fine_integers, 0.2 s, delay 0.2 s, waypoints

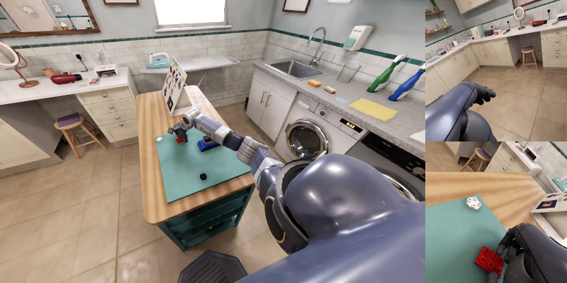R 696 -216 12, 0 0 -100, 98 19 0, 18, tips 17 21 106, 18 63 108, 6 43 72, -10 40 63, -21 39 57. L 234 390 245, 35 -17 -92, -79 -58 -19, 96, tips 15 12 123, 21 -106 124, 4 -106 125, -13 -107 122, -28 -104 102. Base. Head -33 45. Camera 100 -44 591, 59 -39 -71, -55 -84 0
69603,-21628,1171,-19973,-24245,16,1767,1657,2056,10635,1771,6308,10773,639,4338,7192,-955,3998,6348,-2097,3931,5750,23357,38973,24538,-27127,14347,-6250,9600,1501,1196,12309,2110,-10563,12425,399,-10617,12531,-1257,-10691,12154,-2816,-10435,10223,0,0,0,-5796,7908

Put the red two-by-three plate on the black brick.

69679,-21592,3553,-20028,-24206,-1,163,1670,2539,10517,1880,5610,10534,640,4342,6723,-952,3992,5930,-2093,3931,5482,23424,38894,24551,-27118,14345,-6259,9600,1500,1195,12309,2110,-10562,12425,399,-10616,12531,-1257,-10691,12154,-2816,-10435,10224,23,10,3,-5792,7907
